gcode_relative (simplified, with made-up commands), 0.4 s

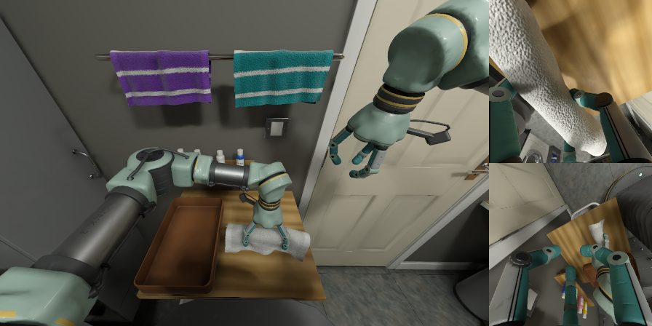R 435 -256 370, 21 0 -98, -48 87 -10, 36, tips 0 -26 147, 22 13 146, -22 13 147. L 424 -69 94, 1 0 -100, 100 -9 0, 81, tips 0 5 145, 60 -38 146, -60 -38 146. Base. Head 0 35. Camera 115 -2 598, 82 0 -58, 0 -100 0

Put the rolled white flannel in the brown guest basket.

T1 G91 G1 X0.0 Y0.0 Z0.0 A0.0 B0.0 C0.0 S35.7
T2 G91 G1 X0.0 Y0.0 Z0.0 A0.0 B0.0 C0.0 S66.2
